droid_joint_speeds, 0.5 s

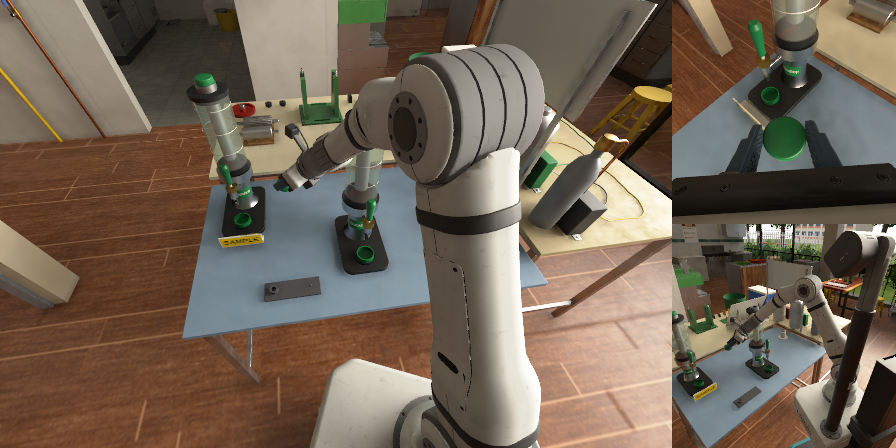R joints -37 28 105 76 25 80, 526 458 1039, 23 68 -70, 95 -32 0, 46. Torso joints 516. Base. Camera -2 171 1544, 63 17 -76, 26 -96 0

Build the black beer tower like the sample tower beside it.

[0.12, -0.39, -0.07, -0.77, 0.20, 0.89, 0.67, 0.000, 0.000, 0.000, 0.000]
